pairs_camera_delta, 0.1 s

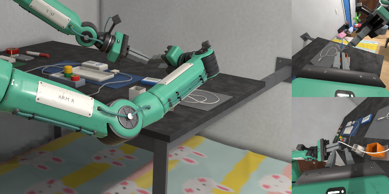R 42 -113 1577, -63 -8 77, 57 63 53, 30. L -5 -126 1622, 90 37 24, -8 67 -74, 4. Camera 570, 2 -95 -31

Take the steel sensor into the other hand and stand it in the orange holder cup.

R: position x=-2 y=-1 z=-1 | L: position x=-2 y=+0 z=-1 grip=-4
